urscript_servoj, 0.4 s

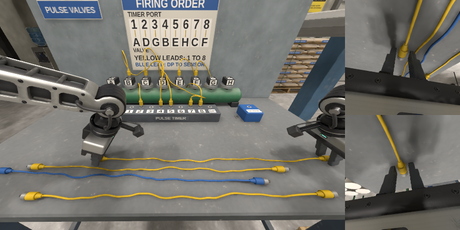R joints 128 78 -129 110 -105 98 -62, 379 -476 16, 0 -42 -91, 100 0 0, 26. L joints 125 35 -126 118 -79 89 -18, 376 226 18, 0 43 -90, -100 -1 0, 26. Torso joints 282. Base. Head 0 32. Camera 129 0 327, 84 0 -54, 0 -100 0
servoj([2.2387, 1.3600, -2.2578, 1.9186, -1.8398, 1.7139, -1.0758]) # right
rq_move(194) # right
servoj([2.1760, 0.6058, -2.2029, 2.0515, -1.3722, 1.5576, -0.3192]) # left
rq_move(194) # left
set_torso([0.282])
set_base([0.000, 0.000, 0.0000])
set_head([0.0010, 0.5651])

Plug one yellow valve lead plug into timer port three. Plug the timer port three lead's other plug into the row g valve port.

rq_move(255) # right
servoj([2.1775, 0.6049, -2.2023, 2.0471, -1.3702, 1.5592, -0.3234]) # left
rq_move(255) # left
